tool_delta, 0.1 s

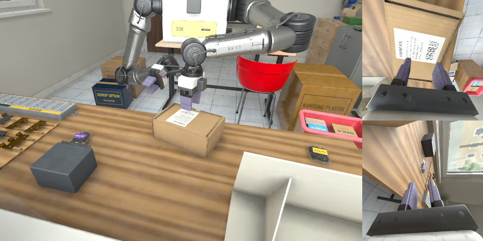R -134 364 827, -48 30 -82, -15 -95 -26, 27. L 35 344 652, -1 100 -2, 50 3 87, 50. Base. Camera 480, 0 54 84, 100 -1 0

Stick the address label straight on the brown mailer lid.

R501500500500500500513 L454494471500500500500 B500500500
